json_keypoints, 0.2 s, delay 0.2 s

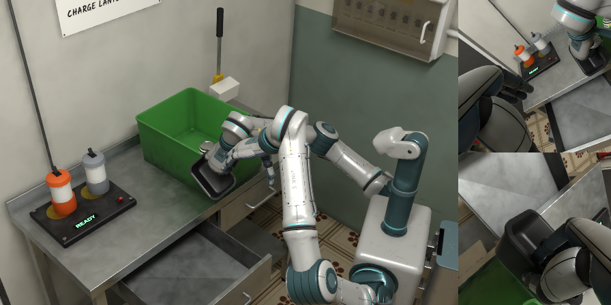R 587 -124 1143, 18 -70 -69, 39 70 -60, 0, tips 16 43 121, 22 58 122, 3 53 123, -12 53 119, -27 53 107. L 417 116 1346, 0 0 -100, -98 21 0, 93, tips 15 10 122, 21 -103 119, 4 -105 123, -13 -106 119, -28 -102 98. Camera 72 1112 2205, 30 -74 -60, -93 -37 0
{"right": {"points": [564.4, -40.1, 1226.3, 582.6, -131.0, 1149.4, 590.5, -117.0, 1137.4], "thumb": [16.2, 43.2, 121.1], "index": [22.3, 57.7, 121.5], "middle": [3.5, 53.3, 123.1], "ring": [-12.5, 52.7, 119.4], "little": [-27.4, 53.4, 106.9]}, "left": {"points": [416.9, 116.1, 1465.5, 361.6, 127.9, 1345.5, 472.2, 104.2, 1345.5], "thumb": [15.0, 9.7, 122.0], "index": [21.3, -103.4, 119.1], "middle": [4.0, -104.9, 122.9], "ring": [-12.6, -105.6, 119.4], "little": [-28.3, -101.5, 98.4]}}

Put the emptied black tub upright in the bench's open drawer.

{"right": {"points": [567.5, -19.3, 1172.3, 582.1, -82.2, 1070.7, 589.1, -65.1, 1063.1], "thumb": [10.6, 69.3, 106.1], "index": [20.3, 41.4, 115.0], "middle": [5.7, 34.4, 111.2], "little": [-27.3, 53.3, 107.2]}}
